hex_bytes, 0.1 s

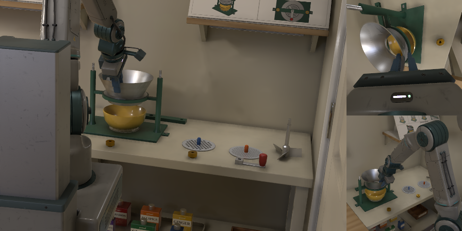R -141 477 1735, 10 88 47, -18 48 -86, 18. Camera 1468, 2 31 95, 100 -6 0

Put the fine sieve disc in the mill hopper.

8027FC77E800800800D5A
